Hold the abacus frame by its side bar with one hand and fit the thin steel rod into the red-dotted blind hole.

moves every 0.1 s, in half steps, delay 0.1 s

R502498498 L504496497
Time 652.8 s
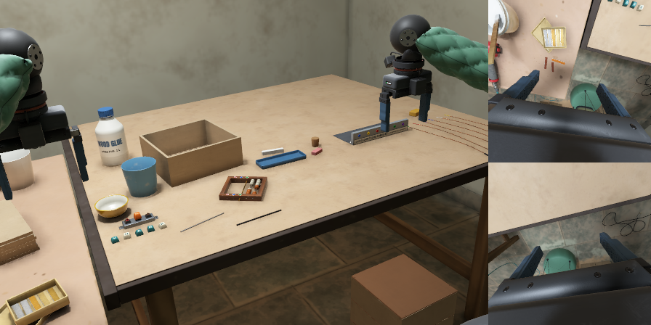C524 R589599513500600500591500542110e690594455 L408580421500600500591500542110e401575306

R496500501500498502500 L507500503500502500500
R485502506502496502492e483492508 L510506511500508500493e503496520
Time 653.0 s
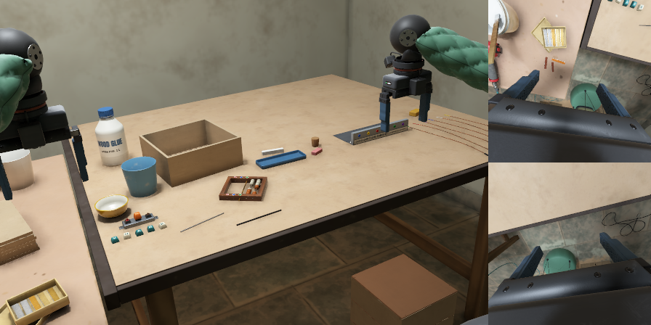C524 R589599513500600500591500542110e690594455 L408579421500600500591500542110e401575305

R465506513503490504500e480476515 L518516524500514500500e505484523
R448512520505486505491e475460520 L525524537500522500493e504472528
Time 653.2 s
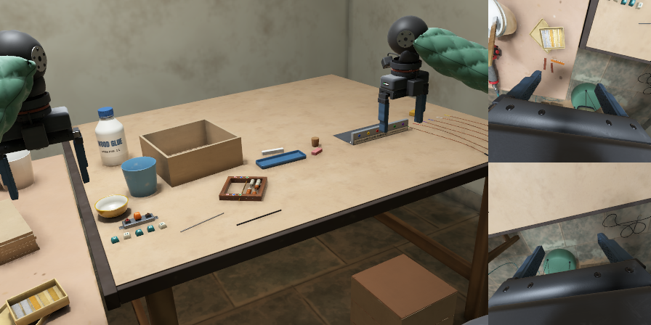C524 R587599514500600501590500544102e689593455 L409581423500600500592500538103e401575306

R431516526507480509500e465450523 L535536549500530500500e501464538
R416520534508476511491e449462525 L540544557500536500492e509476549
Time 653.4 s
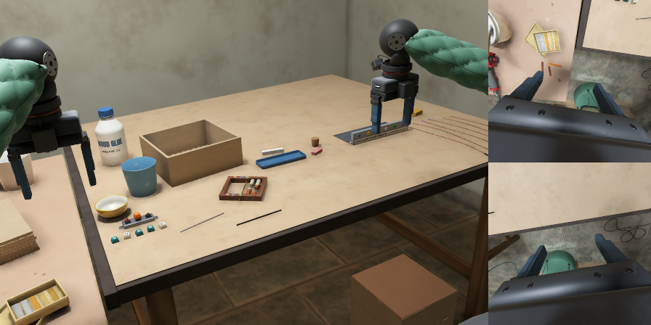C524 R580601516497600502587501549093e687589457 L412584427500600499595500530096e401572308

R406522538508474513500e429488524 L543546563502538500500e515500563
R400524536510472513491e416510520 L544548566502538500493
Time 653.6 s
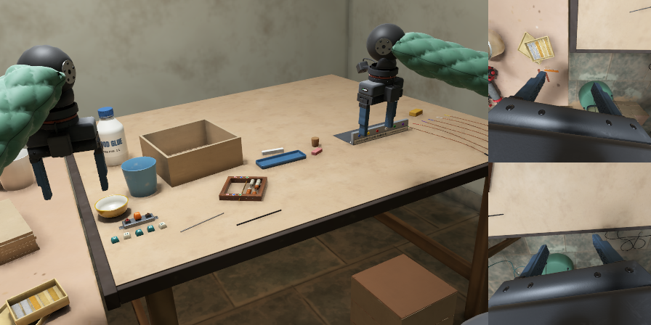C524 R571604520493600504582503557084e684584459 L416589433500600499599500517088e401568311

R400524536510472513500e411518517 L544550566502538500500
R398522537510472513490e407516515 L546550564502540500493
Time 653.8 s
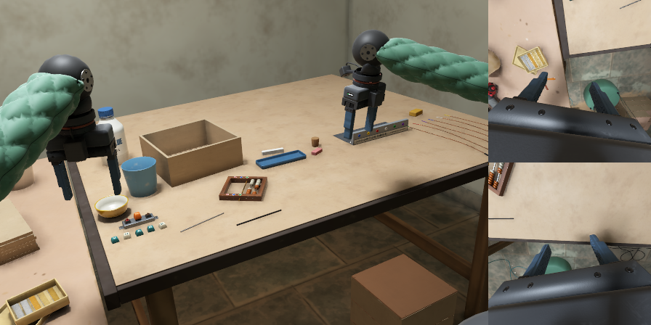C524 R561606524489599506576504565075e677584461 L420595441500600500600500504081e403570317

R398524537510472513500e405514514 L548550564500540502500
R400522536512472512491 L546546564500540502493
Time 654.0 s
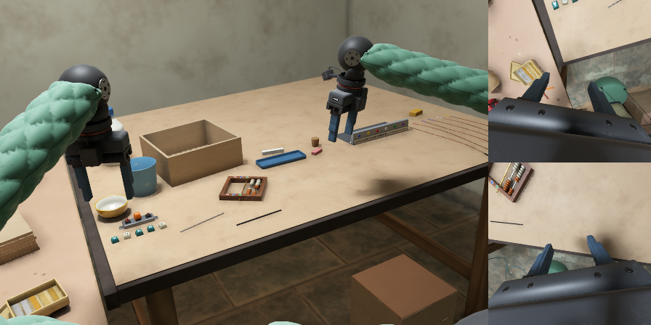C524 R550609528484598508569506572065e668585463 L424601447500600500599499489074e405572323

R398522537512472512500 L546546566502540500500
R398524537510472513491 L546548566502540500492
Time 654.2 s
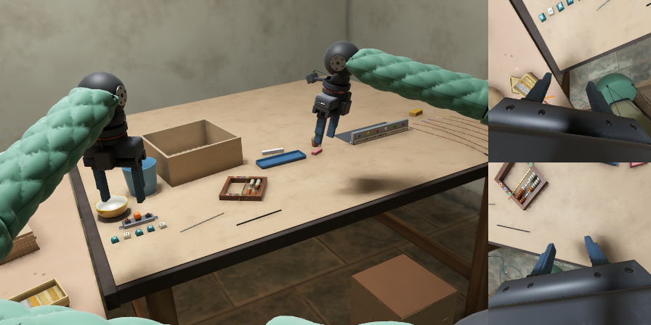C524 R540612532479597509561505579056e660586464 L429606454500600499597500475067e407574330

R398524535510472513500 L546550564500540500500
R400524535510472513494 L546550564500540502494
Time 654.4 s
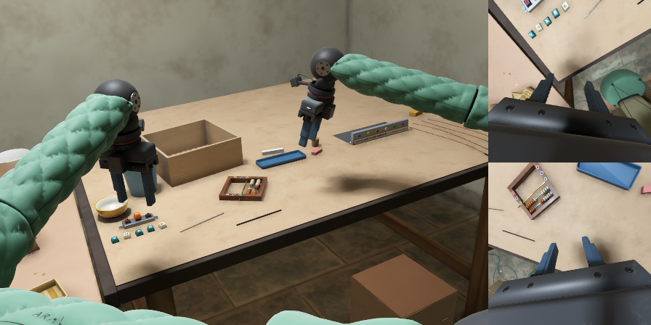C524 R529615536474596510553506585047e651587465 L433611461500600500592500461059e410576336

R402526534510472513500 L546550566502538502500
R404528534510474511497 L546550564502538500497
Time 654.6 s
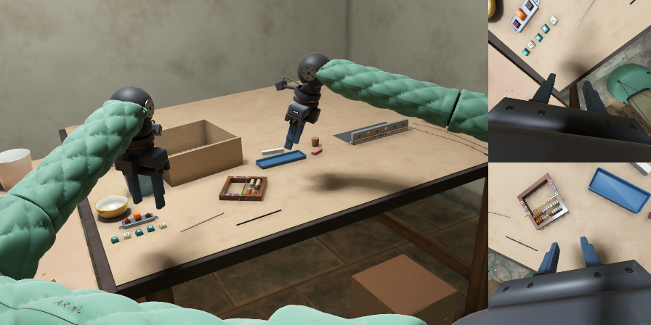C524 R519617540469595510544505590041e642588465 L438617468500600499586500448053e414578343

R409532531510476511500 L543550563502538500500e547520574
R419534528510478511500 L541548559500536500500e549516572
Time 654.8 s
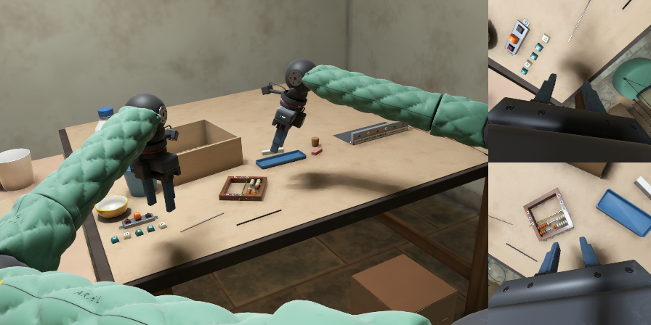C524 R509621544465593509535504593038e632588464 L442623475500600500578499437050e418580349

R432536522507482509500 L538544553500532502500e548516566
R446532516507484507500 L533540544502526502500
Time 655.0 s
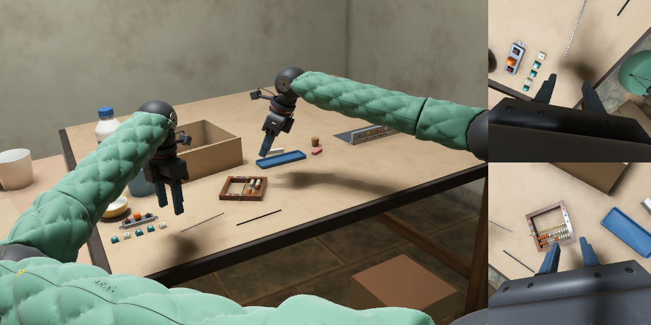C524 R501625547461592509528502596038e623588463 L446628481500600499569499428050e422581355

R459526512505488505500 L525530533502520502500
R473516508505492503500 L517520522502514500500
